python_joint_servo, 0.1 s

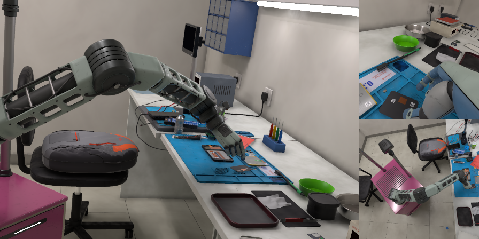R joints -31 52 50 77 90 -66 -40, 788 591 57, 21 44 -87, 89 -45 -1, 23, tips 13 15 105, 13 64 105, 6 36 62, -8 34 55, -18 33 50. Camera 1318 -752 521, -48 84 -25, 85 52 13
arm.servo_j([-0.533, 0.909, 0.869, 1.346, 1.574, -1.151, -0.692])
arm.gripper.move(0.023)
arm.move_thumb(0.013, 0.015, 0.105)
arm.move_index(0.013, 0.064, 0.105)
arm.move_middle(0.006, 0.036, 0.062)
arm.move_ring(-0.008, 0.034, 0.055)
arm.move_little(-0.018, 0.033, 0.050)

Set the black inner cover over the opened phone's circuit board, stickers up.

arm.servo_j([-0.542, 0.923, 0.863, 1.327, 1.570, -1.150, -0.697])
arm.move_ring(-0.008, 0.034, 0.056)
arm.move_little(-0.017, 0.033, 0.050)
